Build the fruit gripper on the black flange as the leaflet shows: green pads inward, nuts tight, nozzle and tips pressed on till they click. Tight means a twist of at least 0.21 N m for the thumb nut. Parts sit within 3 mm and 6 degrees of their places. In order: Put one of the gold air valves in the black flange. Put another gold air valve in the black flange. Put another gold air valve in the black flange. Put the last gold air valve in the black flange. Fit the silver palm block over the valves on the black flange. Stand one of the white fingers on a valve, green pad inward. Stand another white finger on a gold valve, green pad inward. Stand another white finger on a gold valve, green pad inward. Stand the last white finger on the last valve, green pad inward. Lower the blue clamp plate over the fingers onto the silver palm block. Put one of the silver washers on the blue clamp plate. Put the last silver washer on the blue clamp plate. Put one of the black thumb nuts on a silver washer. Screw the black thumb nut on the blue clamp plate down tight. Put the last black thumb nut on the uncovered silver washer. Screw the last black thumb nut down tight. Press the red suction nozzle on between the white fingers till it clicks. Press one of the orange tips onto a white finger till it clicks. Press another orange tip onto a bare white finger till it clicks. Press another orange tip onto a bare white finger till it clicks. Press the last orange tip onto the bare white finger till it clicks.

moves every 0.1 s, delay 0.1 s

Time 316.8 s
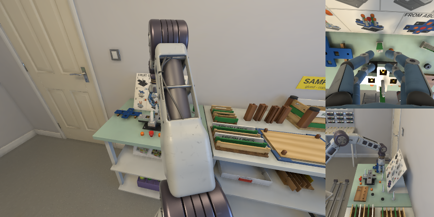C531 R489601434499600499599501488024t518480647i518520646m482520646r482480647e505503347 E448531

hold
hold
hold
hold
R500508499500499499500
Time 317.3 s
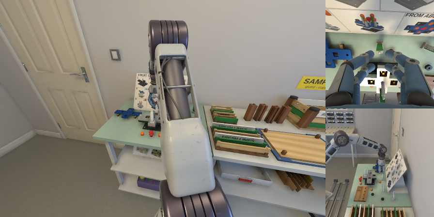C531 R489602434499600500599501488024t518480647i518520646m482520646r482480647e505503348 E448531

R500515499500498499500
R500517499
R500512499
R500507500
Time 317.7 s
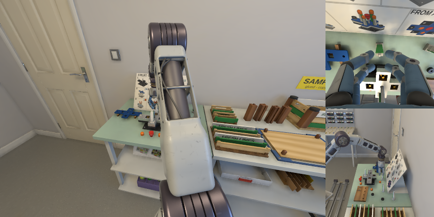C531 R489608433500600500600500490024t518480647i518520646m482520646r482480647e505504349 E448531

hold
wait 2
Rt500504500i500498501m500497501r500504500
Rt500506500i500496501m500496501r500506500
Rt500506500m500495500
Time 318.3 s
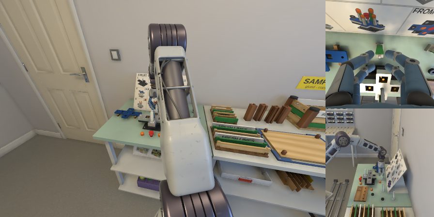C531 R489608433500600500600500490023t518481647i518520646m482520647r482481647e504505349 E448531

Rt500506500i500494500m500494500r500506500
Rt500501500i500497500m500494500r500506500
Ri500499499m500494499
Rm500494500r500506500
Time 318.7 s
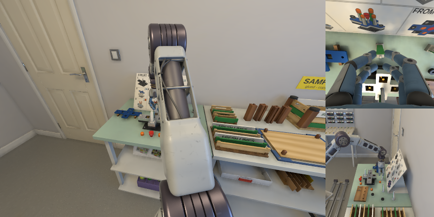C531 R489608433500600500600500490015t518486648i518517648m482513647r482488647e504505349 E448531

Rt500501499m500494500r500506500
Rm500495500
Rt500504498i500495498m500496498r500504498
Rt500509496i500488495m500490494r500510494
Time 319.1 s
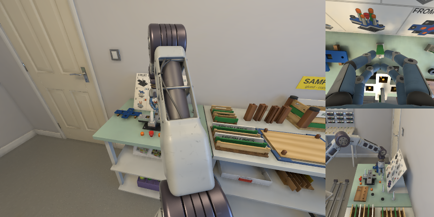C531 R489608433500600500600500490016t518485647i518518647m482507647r482494648e504505349 E448531

Rt500514494i500481492m500483490r500517490
R500495500t500515494i500479492m500482490r500519490
R500486500i500480492r500518490
R501471499500499500500
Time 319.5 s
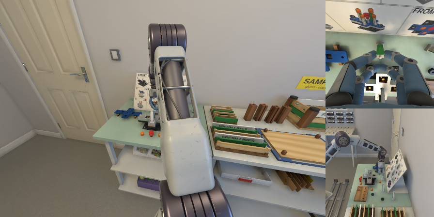C531 R489608433500600500600500490013t518488646i518516646m482506645r482495646e505505349 E448531

R501456498500496500500
R504454491500488500500
R507466482500477500500
R510481476500468500500
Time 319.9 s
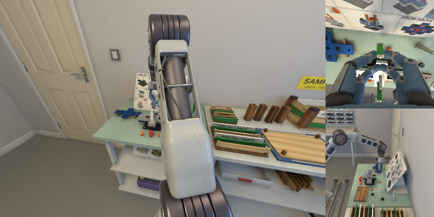C531 R490593432500600500600500498013t518488646i518516646m482506645r482495646e506499344 E448531

R510491473499464501500
R510497473499464501500
R510498473500464500500
R510498473500463500500
